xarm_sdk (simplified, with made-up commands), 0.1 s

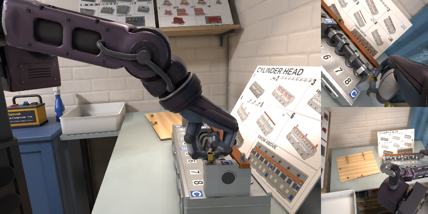R 78 -658 133, -1 1 -100, 77 -64 -1, 3, tips 15 27 90, 15 49 92, 5 37 54, -8 34 48, -18 34 43. Base. Camera -214 -808 294, 74 64 -21, 65 -76 -5
arm.set_servo_cartesian([78.1, -658.3, 132.6, -179.5, -0.1, 50.2])
arm.set_gripper_position(37)
arm.move_thumb(14.7, 27.1, 90.2)
arm.move_index(15.1, 49.3, 91.8)
arm.move_middle(5.3, 37.1, 53.7)
arm.move_ring(-8.2, 33.7, 48.5)
arm.move_little(-17.9, 33.7, 43.4)
base.move(0.0, 0.0, 0.0)

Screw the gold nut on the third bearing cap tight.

arm.set_servo_cartesian([77.8, -657.9, 132.8, -179.5, -0.1, 50.2])
arm.set_gripper_position(0)
arm.move_thumb(14.7, 29.1, 89.2)
arm.move_index(15.1, 47.3, 90.8)
arm.move_middle(5.3, 37.9, 53.6)
arm.move_ring(-8.1, 34.4, 48.8)
arm.move_little(-17.9, 33.8, 44.3)
